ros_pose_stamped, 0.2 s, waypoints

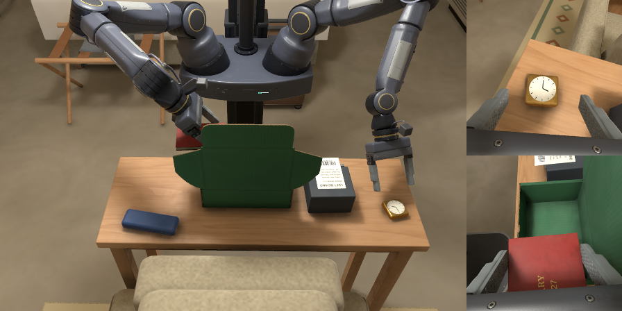R 511 -85 197, -3 61 -79, 100 4 -1, 90. L 575 404 72, 69 17 -71, 25 -97 0, 89. Base. Camera 1315 -9 958, -69 -2 -72, -2 100 -1
right_pose: {position: {x: 0.5112, y: -0.0853, z: 0.1973}, orientation: {x: -0.655, y: -0.682, z: -0.223, w: 0.237}}
right_gripper: {position: 0.0898}
left_pose: {position: {x: 0.5745, y: 0.4042, z: 0.0717}, orientation: {x: -0.916, y: -0.116, z: -0.381, w: 0.047}}
left_gripper: {position: 0.0890}
base: {forward: 0.0000, left: 0.0000, turn_left: 0.000}

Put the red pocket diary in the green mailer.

right_pose: {position: {x: 0.5180, y: -0.0361, z: 0.1913}, orientation: {x: -0.660, y: -0.677, z: -0.227, w: 0.235}}
right_gripper: {position: 0.0800}
left_pose: {position: {x: 0.5746, y: 0.4046, z: 0.0714}, orientation: {x: -0.916, y: -0.116, z: -0.381, w: 0.047}}
base: {forward: 0.0000, left: -0.0001, turn_left: 0.000}
